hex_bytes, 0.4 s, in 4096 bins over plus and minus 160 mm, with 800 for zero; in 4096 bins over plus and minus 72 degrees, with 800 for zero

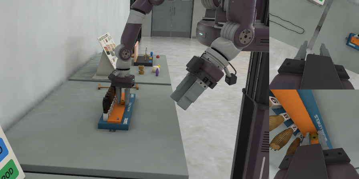R -41 424 1198, 1 100 1, 95 0 -33, 28. L 128 240 699, -61 78 -11, -18 -1 98, 46. Base. Camera 474, 1 29 96, 100 -3 0

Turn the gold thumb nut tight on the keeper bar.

7FF7FD8027F87FDA8CD7880080080080080080081B800800800
